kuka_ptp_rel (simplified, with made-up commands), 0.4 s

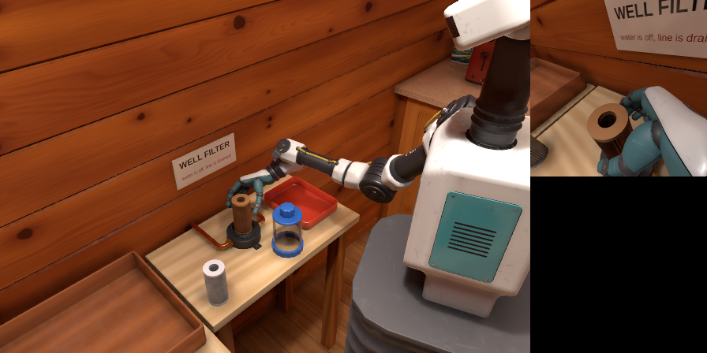R joints 27 23 65 74 -62 -4, 574 -254 126, 0 77 -64, 100 0 1, 77, tips 15 1 124, 21 92 125, 3 93 125, -13 93 122, -28 94 108. Torso joints 445. Base. Camera 59 612 956, 36 -73 -58, -91 -42 -4

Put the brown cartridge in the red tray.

PTP_REL {A1 0.11, A2 -0.32, A3 -0.69, A4 -0.03, A5 0.26, A6 -0.60}
GRIP(76.7)
